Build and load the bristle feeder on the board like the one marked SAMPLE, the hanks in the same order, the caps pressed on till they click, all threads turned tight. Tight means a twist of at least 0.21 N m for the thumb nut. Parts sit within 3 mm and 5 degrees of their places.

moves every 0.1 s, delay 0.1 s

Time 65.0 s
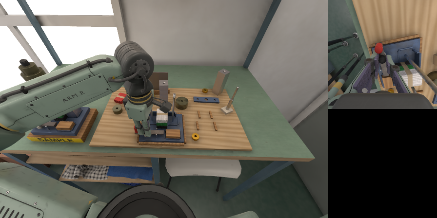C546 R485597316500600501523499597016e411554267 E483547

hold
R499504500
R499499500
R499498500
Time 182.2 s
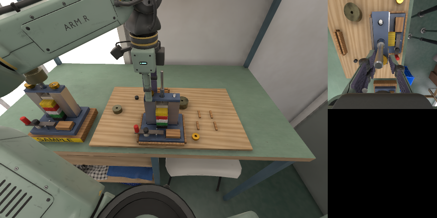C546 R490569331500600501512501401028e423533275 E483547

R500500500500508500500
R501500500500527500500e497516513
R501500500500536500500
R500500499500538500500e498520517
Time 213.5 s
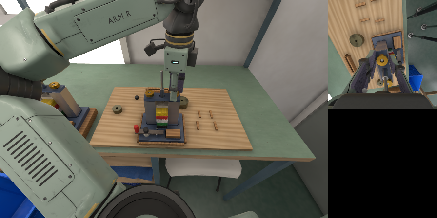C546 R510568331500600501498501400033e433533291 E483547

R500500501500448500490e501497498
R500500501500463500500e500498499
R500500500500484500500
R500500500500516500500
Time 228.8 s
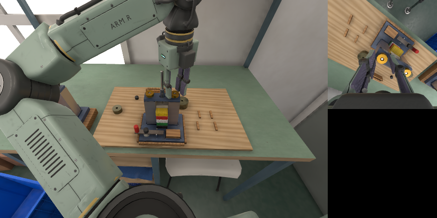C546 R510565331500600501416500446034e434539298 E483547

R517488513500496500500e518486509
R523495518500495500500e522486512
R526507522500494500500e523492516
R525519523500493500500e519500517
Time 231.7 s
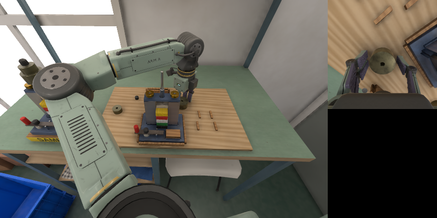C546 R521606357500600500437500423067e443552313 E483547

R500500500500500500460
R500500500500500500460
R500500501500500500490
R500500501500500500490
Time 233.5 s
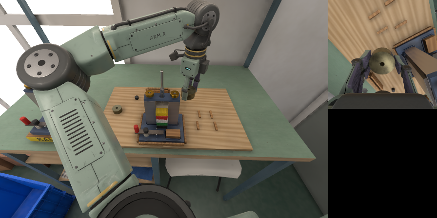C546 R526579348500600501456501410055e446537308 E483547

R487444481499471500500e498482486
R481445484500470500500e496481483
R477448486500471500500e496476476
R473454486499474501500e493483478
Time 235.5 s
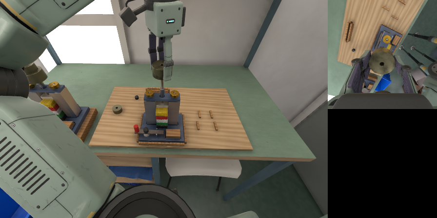C546 R500551331500600500538500408055e432530286 E483547

R500523499e492509498
R500517499e494507499
R500510500
R500503500
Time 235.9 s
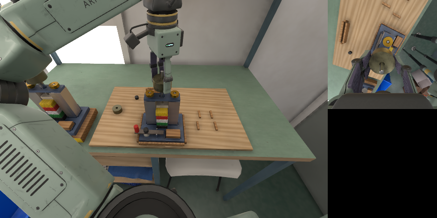C546 R500561331500600500538500408055e429533286 E483547

hold
hold
R500501500500500500510
R500501500500500500508
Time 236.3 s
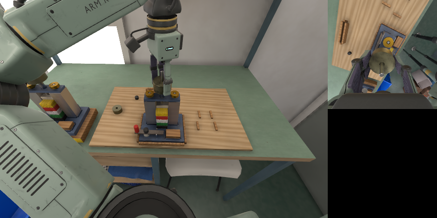C546 R500561331500600500538500408056e429534286 E483547

hold
hold
hold
hold
R500495500
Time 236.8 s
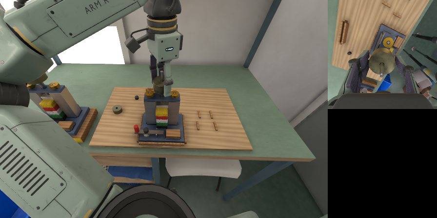C546 R500561331500600500538500408063e429534286 E483547

R500489500
R500484499
R499482499
R494482500
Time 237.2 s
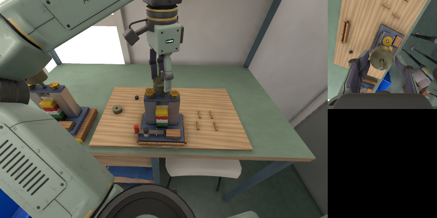C546 R500555331500600500538500408063e431531286 E483547

R486485500e498496492
R473493500e489504486
R461502500500500500492e482513483
R453512502e477518478
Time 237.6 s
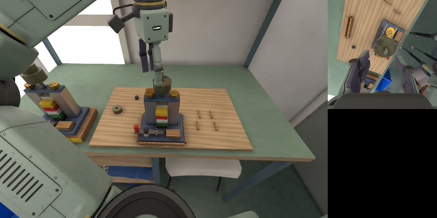C546 R489552331500600500538500408061e427533281 E483547

R452519504e478516474
R456527508e482510471
R461533511500501501500e484514477
R466538513e487514482
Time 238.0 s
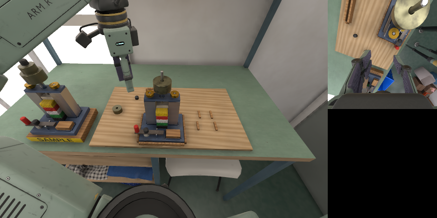C546 R470563334500600500538500407055e418540270 E483547

R471542515500501500500e490512485
R474544516500501500500e491516492
R477544518e491522499
R479544520500501500500e492524504
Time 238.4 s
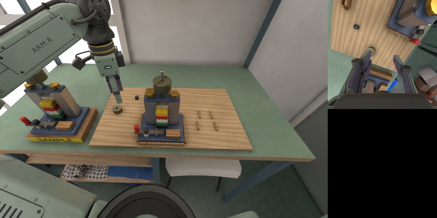C546 R458582341500600500537499407055e414548267 E483547

R482539519e494522505
R486530515501501501500e496517504
R490521511e498511503
R495510506
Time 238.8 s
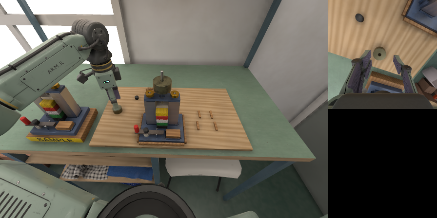C546 R451596348500600500535500406055e412555269 E483547

hold
hold
hold
hold
R500511500
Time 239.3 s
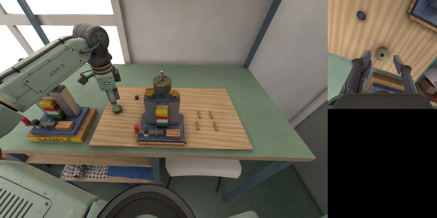C546 R451596348500600500535500406055e412555269 E483547

R500521500
R500521500
R500516500
R500509500
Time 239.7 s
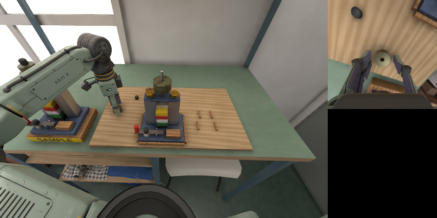C546 R451604348500600500535500406055e411560269 E483547

hold
hold
R501500500500500500460
R500500500500500500460
R500500500500500500460
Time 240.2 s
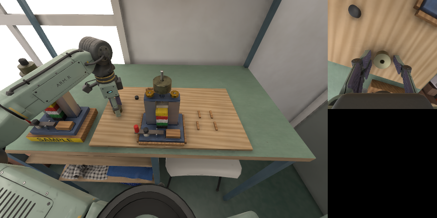C546 R451605348500600500535500406052e411561269 E483547

R500500500500500500460
R500500500500500500460
hold
hold
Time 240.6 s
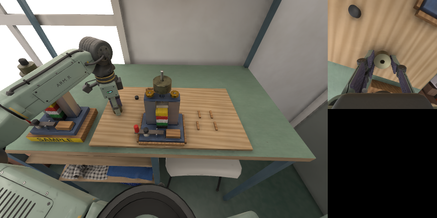C546 R451605348500600500535500406039e411561269 E483547

hold
hold
hold
R500496500e501495500
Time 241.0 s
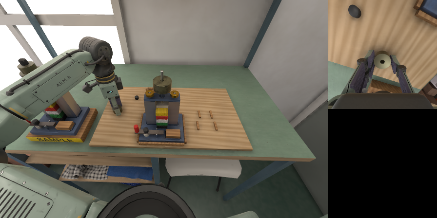C546 R451605348500600500535500406038e411561269 E483547

R501491500e501492499
R503481499e503488501
R507471498e504486502
R513462497e507480505
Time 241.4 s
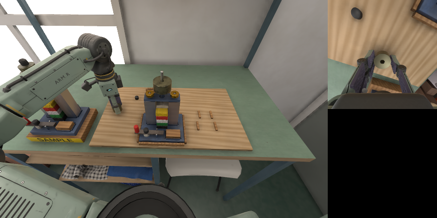C546 R452600348500600500535500406038e412556269 E483547

R519457495e509476506
R523457492e510476506
R525457490e510477505
R526459486e510476502
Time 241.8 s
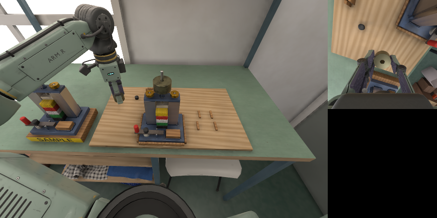C546 R460582345500600500535500406038e416546272 E483547

R527461481e510476499
R527461480e511476498
R526460482e513476500
R527459485499499499500e515475502
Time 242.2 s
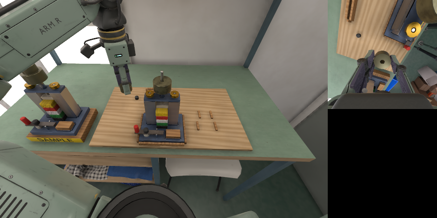C546 R472564338500600501535501406038e421535271 E483547

R529460486e517474503
R531463487500498500500e519475504
R533467490e520479509
R535476494e518488518
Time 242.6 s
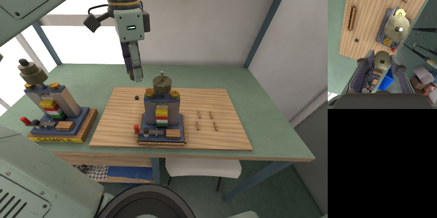C546 R485547332500600500537500407038e430524274 E483547

R533488498e514497523
R527499501499499499500e511501521
R520504503e507501514
R510504502e503501507
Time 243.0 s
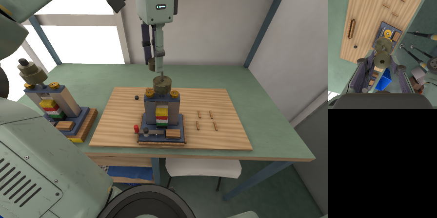C546 R498543331500600500538500408038e435523282 E483547

Re501501502
R500500500501500500500
R500499500
hold
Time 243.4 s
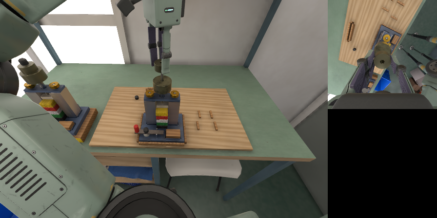C546 R500544331500600500538500408038e435523283 E483547

R500502500
R501505500
R501507500500500501500
R500509500
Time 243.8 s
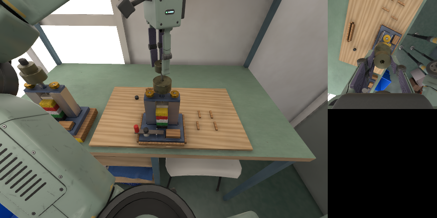C546 R500546331500600500538500408038e435524283 E483547

R500513500
R500516500
R500514500
R500510500
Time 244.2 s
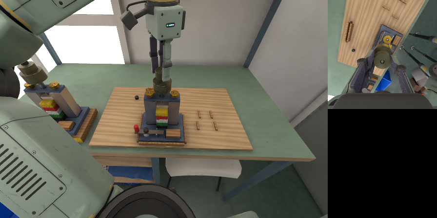C546 R500552331499600500538501408038e433527283 E483547

R500505500
hold
hold
R500501500500500500510
R500501500500500500508
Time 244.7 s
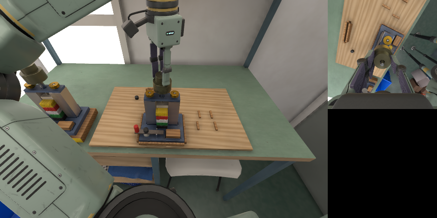C546 R500553331500600500538500408038e432528284 E483547

hold
hold
hold
hold
R500491500e503494497
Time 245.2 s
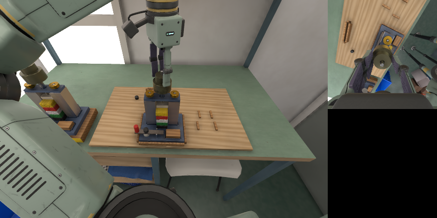C546 R500554331500600500538500408047e432528284 E483547

R499483500e505491496
R494481499
R488486498
R475495498
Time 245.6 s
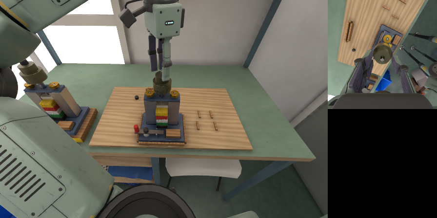C546 R498547331499600500538501408047e433525282 E483547

R463505498500500500486e479515485
R455516499e474522481
R453523501500501500500e474527482
R455529507e479522479
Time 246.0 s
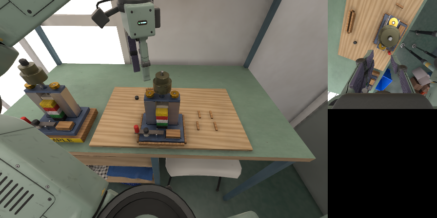C546 R482551331500600501538501408035e423535275 E483547

R458532514500501500500e484515479
R465534521500501501500e489516491
R472537528500501501500e492520504
R483539534500501500500e496520515
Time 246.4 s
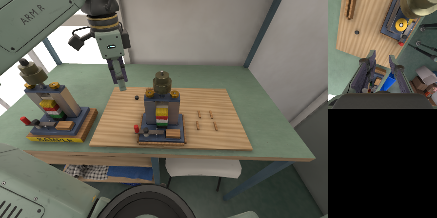C546 R465565338500600500537500407033e417542271 E483547

R493540537500501500500e500519522
R505540537e504517527
R513539537e508515530
R516535537e510514531
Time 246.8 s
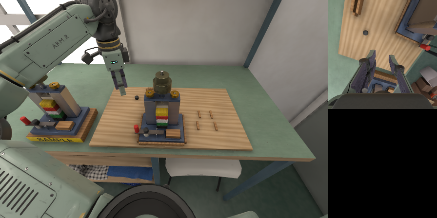C546 R463583353500600499536499407033e419550282 E483547

R515531535e512513530
R511524529e510511523
R508517522e509507518
R504507512
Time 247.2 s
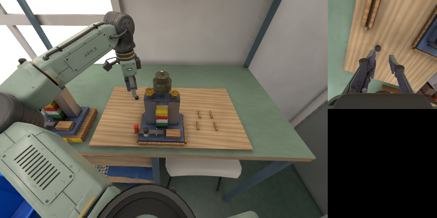C546 R468595366500600499536499407033e423555292 E483547

R502502504
hold
hold
R501510500
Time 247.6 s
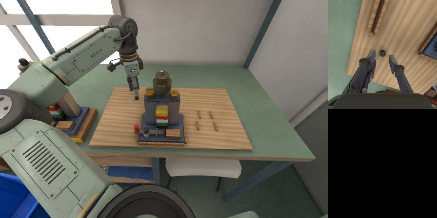C546 R469597368500600500536500407033e423555293 E483547

R501521500
R500522500
R500517499
R500508499
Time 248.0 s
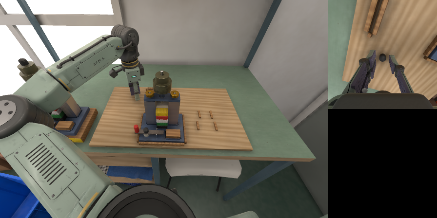C546 R469605368500600500536500407033e422560293 E483547

R500503500
hold
R500500500500500500468
hold
hold
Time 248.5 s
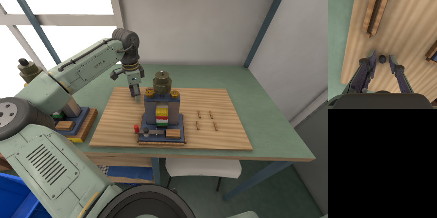C546 R469606368500600500536500407031e422560293 E483547

hold
hold
hold
hold
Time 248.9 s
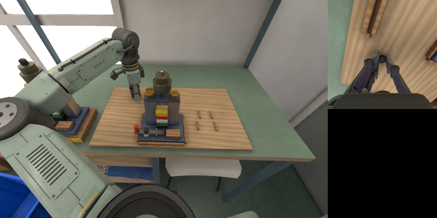C546 R469605368500600500536500407016e422560293 E483547

hold
hold
hold
hold
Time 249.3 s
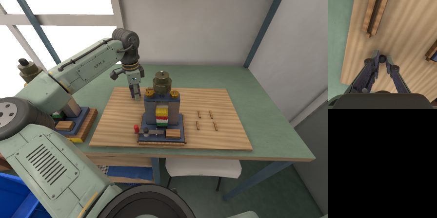C546 R469605368500600500536500407016e422560293 E483547

hold
R500496500
R501490500e502492500
R503481498e503487499
R506472494e503484498
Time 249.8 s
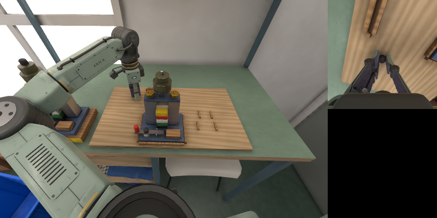C546 R469602368500600500536500407016e422557292 E483547

R510463487e503481496
R514457481e504478494
R516456476e504477492
R515458473500499500500e503477490
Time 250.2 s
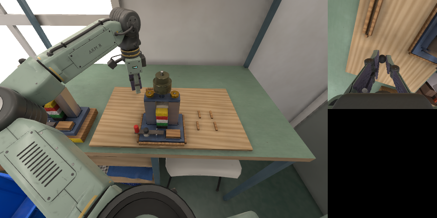C546 R474586362500600501536501407016e424548290 E483547

R513459470499498500500e502478487
R509460468499498500500e501479485
R507459467e501480483
R505459468e502480483
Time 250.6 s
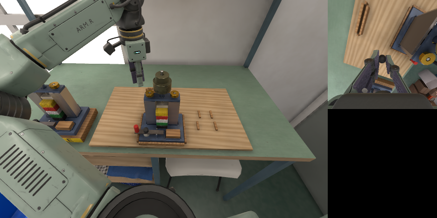C546 R479568348500600501538501407016e424539283 E483547

R506458471e505480486
R508458475e508479490
R514464481e511480496
R520471485e514479499
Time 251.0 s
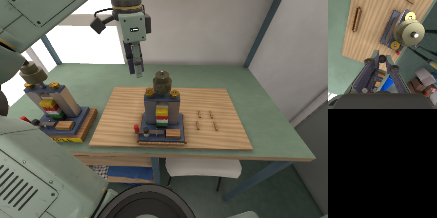C546 R482550336500600501538501407016e428529278 E483547

R528483489e515482503
R534492491e515486507
R531500494e512492509
R523504497e507498510
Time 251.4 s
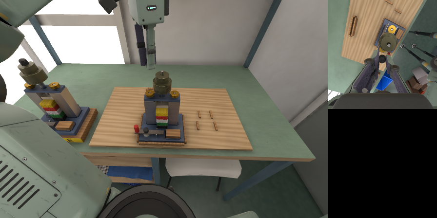C546 R495543332499600500538501407016e434523281 E483547

R512503499
hold
hold
hold
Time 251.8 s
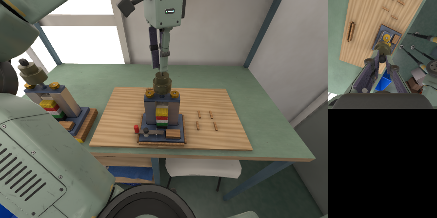C546 R500544331500600500538500407016e435523283 E483547

R501503500500499500500
R501507500
R501508500
R500508500500500499500
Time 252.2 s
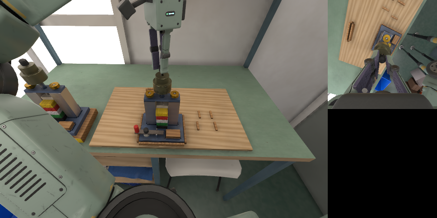C546 R500546331500600500539500408016e434524283 E483547

R500510500
R500510500
R500510500
R500514500
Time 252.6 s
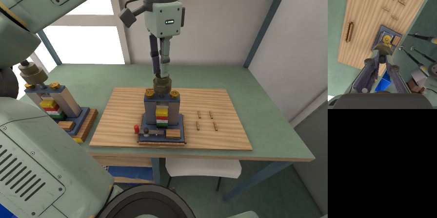C546 R500549331501600501539501408016e433526283 E483547

R500514500
hold
hold
hold
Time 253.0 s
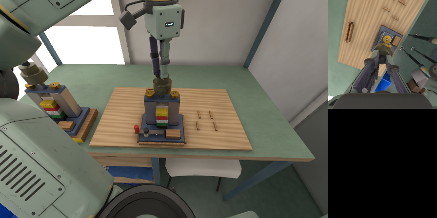C546 R500549332501600501539501408016e433526283 E483547

R500508500
R500504500
R500500500
R500497500
hold
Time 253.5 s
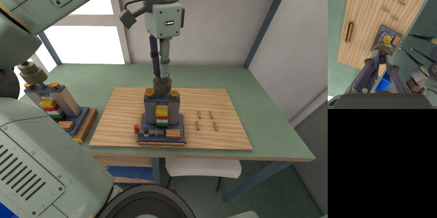C546 R500549331501600500539500408016e433526283 E483547

hold
R500500500
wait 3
R500500499500500500510
R500500499500500500509
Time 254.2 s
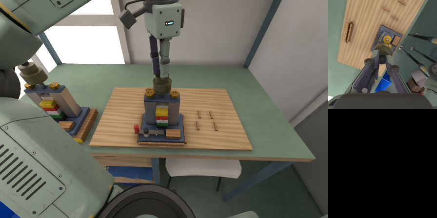C546 R500549331501600500539500408016e433526283 E483547

R500500500
hold
hold
hold
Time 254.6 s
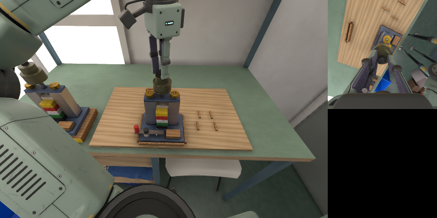C546 R500549331501600500539500408025e433526283 E483547

R500491500
R500483499500500501500
R503481496
R506485493500500500536
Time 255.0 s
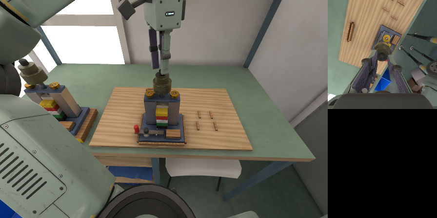C546 R500543331500600500539500408025e435524284 E483547

R513492486e505498504
R520498478e505500507
R526503475e506500508
R531506476e509499512
